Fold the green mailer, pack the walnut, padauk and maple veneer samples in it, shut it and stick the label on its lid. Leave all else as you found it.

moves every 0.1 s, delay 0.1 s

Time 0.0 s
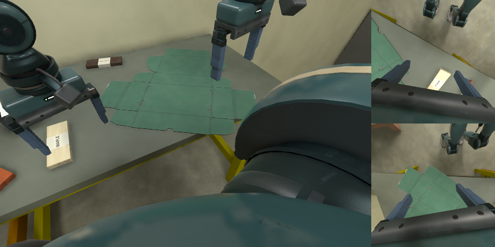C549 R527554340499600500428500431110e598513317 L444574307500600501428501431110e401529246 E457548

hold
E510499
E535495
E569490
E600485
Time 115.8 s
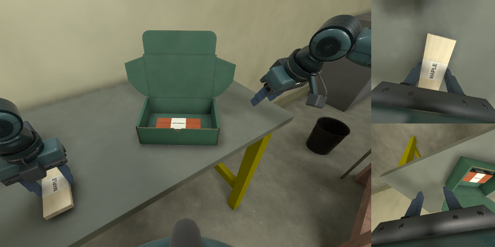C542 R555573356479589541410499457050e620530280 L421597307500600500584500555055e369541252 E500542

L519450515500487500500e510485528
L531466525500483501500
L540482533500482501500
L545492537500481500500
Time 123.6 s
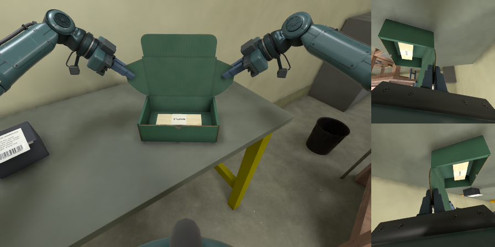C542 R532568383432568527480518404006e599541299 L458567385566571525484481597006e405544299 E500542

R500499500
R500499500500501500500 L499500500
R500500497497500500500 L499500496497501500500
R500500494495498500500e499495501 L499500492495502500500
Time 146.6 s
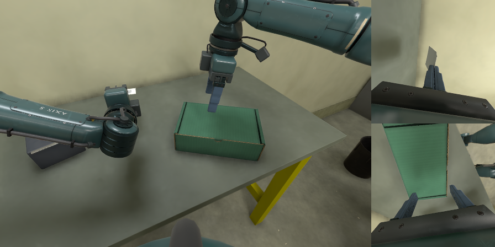C542 R517569348488599496498496400081e584523304 L455569359473516595496401515000e402531297 E500542

B511505454
B508503468
B505502483
hold
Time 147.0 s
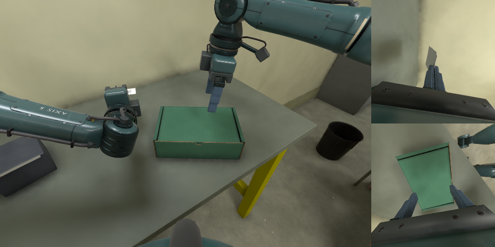C542 R517569348487599496498496400081e583523304 L455569359473516595496401515000e402531297 E500542

hold
hold
hold
hold
hold
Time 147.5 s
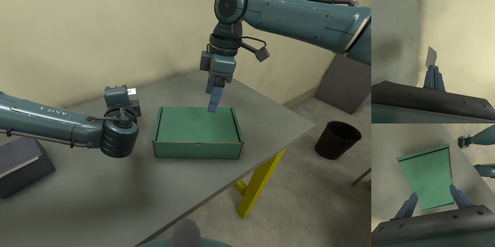C542 R517569348488599496498496400081e583522305 L455569359473516595496401515000e402531297 E500542

R523501501502500502464 L509500497500514500500
R544503502503500504460 L519500493499529500500
R543503501503500504460 L524500490499535501500e465494469
R528502500502500503460 L524500490499535500500
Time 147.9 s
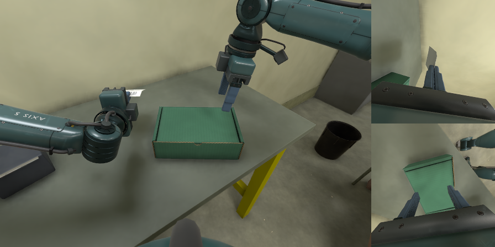C542 R530570349483599500498499400061e595525300 L461569357505517598502401517000e391530289 E500542

R513501500 L524501492499535500500e467505466
L524501492499536500500e471511467
L524500492499536500500e481511475
L523501492499534500500
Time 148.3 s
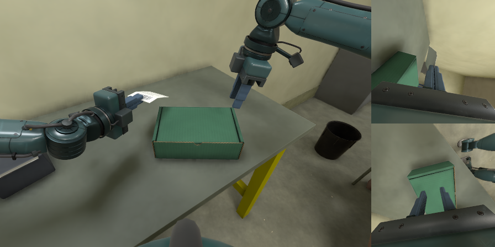C542 R534570349482598500498500400030e599526298 L472569354553518583510402515000e381532276 E500542

L521502494499530501500
L517502496499525501500
L515502497499523501500
L517504497499526501500e507548504
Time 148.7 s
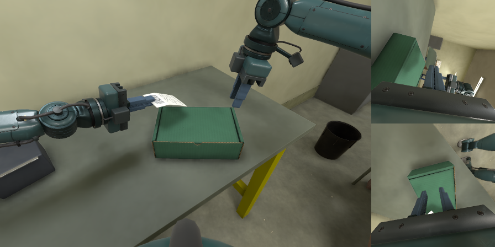C542 R534570349482598500498500400030e599526298 L480569352580520556517402510000e379544274 E500542

L520503496499530500500
L523502496499533499500
L525502496500534499500
L525502497500527500500
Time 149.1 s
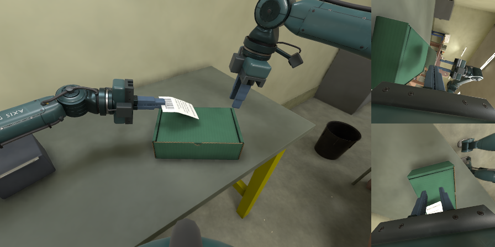C542 R534571349482598500498500400030e599526298 L489571351597520514520402502000e389559284 E500542

L524502497500516500500
R500499500 L517501498500507500500
L507501499
hold
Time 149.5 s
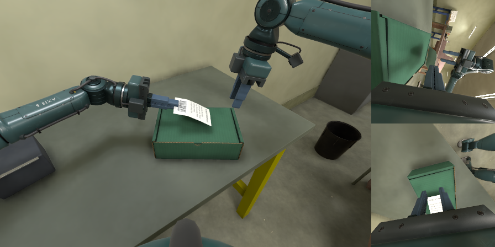C542 R534570349482598500498500400030e599526298 L496572350598520499520402499000e397560290 E500542

R500500500
hold
hold
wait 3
L504506500
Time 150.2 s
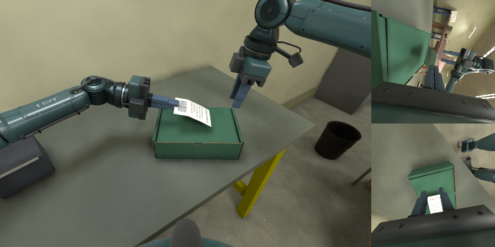C542 R534570349482598500498500400030e599526298 L496572350598520499520402499000e397560290 E500542

R499501500 L508512499
R495504500 L510515499
R489508501 L509514500
R482513501 L505513500
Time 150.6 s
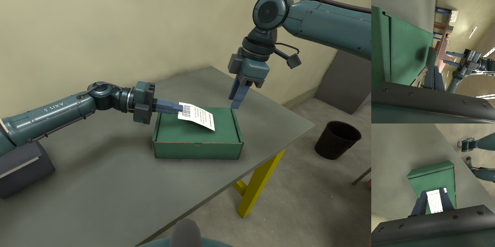C542 R532572349482598500498500400030e597526299 L500577350598520499520402499000e399563291 E500542

R476518502e484503509 L499512500
R475522501 L496512500
R478524501 L495511500
R485528501500499500500 L496508500
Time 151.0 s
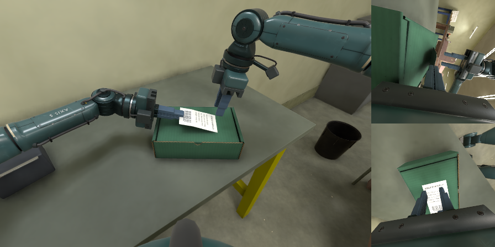C542 R522580350483598500498500400030e591529303 L499582350598520499520402499000e400565290 E500542

R491529501 L498506501
R496522500 L499503501
R499513500
R500507500
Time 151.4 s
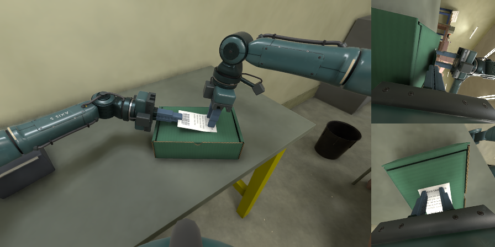C542 R519589350482598500499500400030e589533304 L498584350598520500520402499000e400566290 E500542

R501508500 L499500500499500500510
R501509500 L499499500499500500508
L499499500500500500508
L500498500
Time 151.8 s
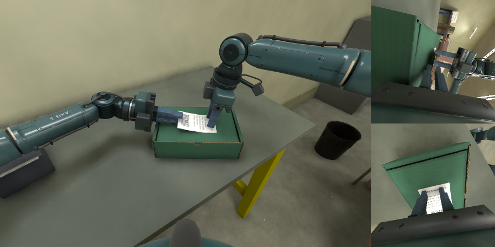C542 R519589350482598501499501400030e589533305 L498583350598520500520402500010e399566290 E500542

L499498501500500500504
L491498502
L482498502499500500506
R501506500 L474497501
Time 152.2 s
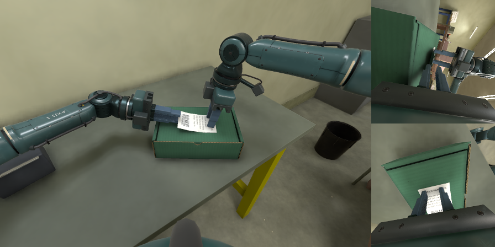C542 R519589350482598502499501400030e589533305 L494582350598520500520402500016e397565289 E500542

R500504500 L470495501500500500506
R495500500 L464492501
R488496500 L459489501500500500506
R477496500e483495506 L455487501
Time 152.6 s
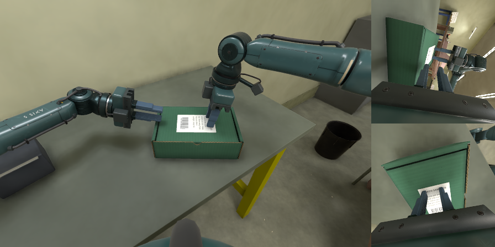C542 R517589350483598500499500400030e587533305 L479579350598521500521402500028e390562283 E500542

R473500500e479496507 L457487501
R481507500 L468490501
R493510501 L483495500
L494497500
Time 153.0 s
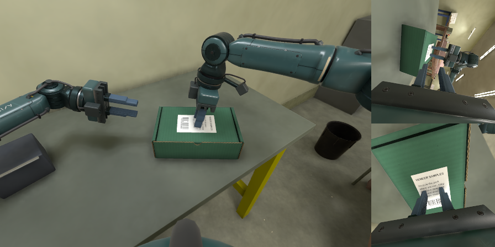C542 R509589350483598501499500400030e581533307 L465575350598521500521402500028e386560280 E500542

R500506500 L498500501500501500503
R498501500
R494496500
R480495501
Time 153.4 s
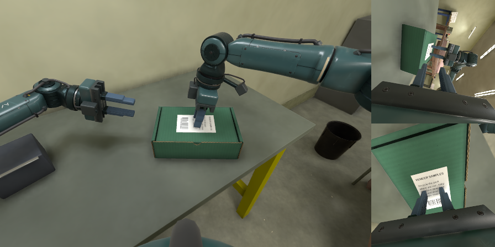C542 R508589350483599500499500400030e580532307 L465575350598521499521402500031e386559279 E500542

R470498501
R478506500
R492510500
R500508501
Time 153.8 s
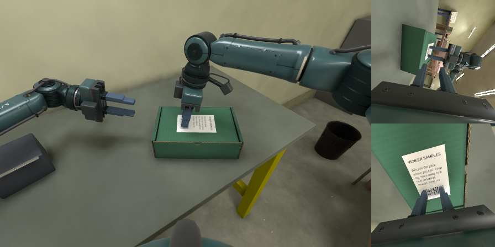C542 R500589350482598500499500400030e573533309 L465574350598521499521402499031e386559280 E500542

R501509500
hold
R501509500
hold
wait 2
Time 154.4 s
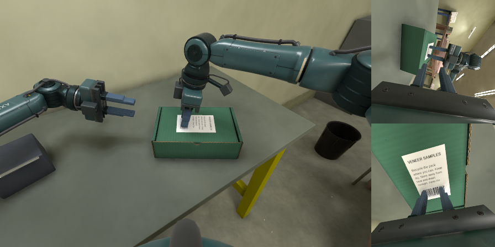C542 R499589351482598501499501400030e573533309 L465574350598521499521402499031e386559280 E500542

hold
L500501502
L500502502
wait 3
R501497500 L500500501500500500540
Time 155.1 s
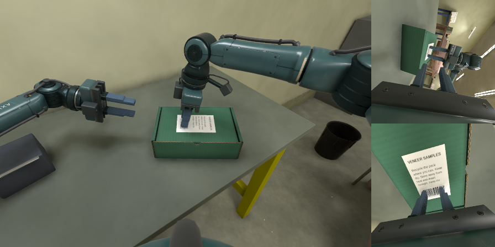C542 R499589351482598501499501400030e573533309 L465575350598521499521402499031e386560280 E500542

R503484500499500500532e501489499 L500500501500500500540
R512467497e511481496 L500500501500499500540
R525460491500500500540e525479491 L500499500500500500538
R540468487500500500539
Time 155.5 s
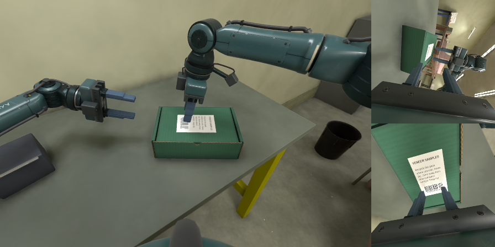C542 R505578349482598501499501400050e578527307 L465575350598521500521402500060e386560280 E500542

R551482484
R556489482499500500500 L500501500
R556490481e550498473
R556490481e547499470
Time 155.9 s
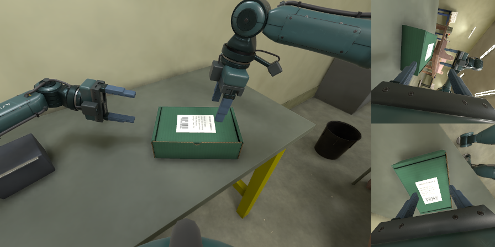C542 R527572342482598501498501400080e599525298 L465575350598521499521402499080e386560280 E500542

R553491483e541501470
R533495489e523500481
hold
hold
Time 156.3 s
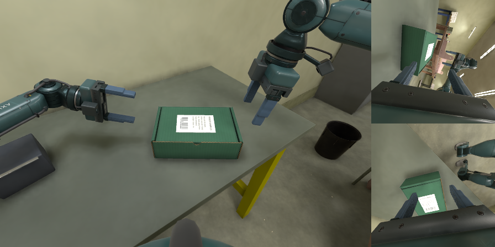C542 R542569337482598501498500400080e610525290 L465575350598521499521402500080e386560280 E500542

hold
hold
hold
L500500499
hold
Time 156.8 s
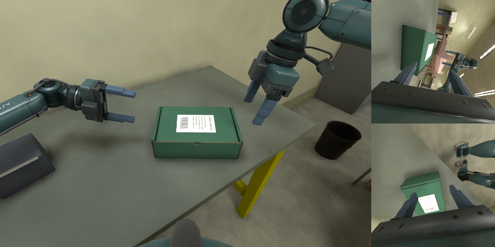C542 R542569337483598500498500400080e610525290 L465575350598521499521402499080e386559280 E500542

hold
hold
hold
hold
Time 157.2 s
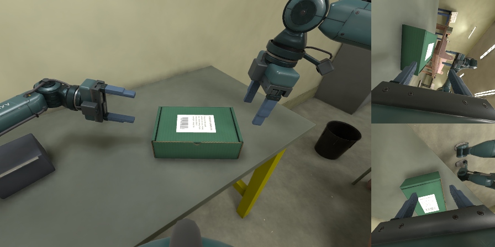C542 R542569337483598500498500400080e610525290 L465575350598521499521402499080e386559280 E500542

hold
hold
hold
hold
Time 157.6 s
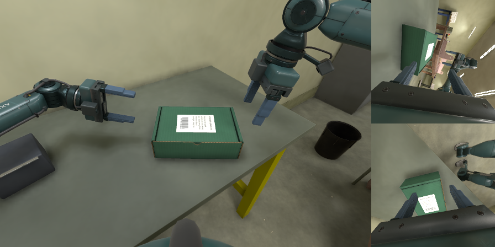C542 R542569337483598500498500400080e610525290 L465575350598521499521402500080e386560280 E500542

done
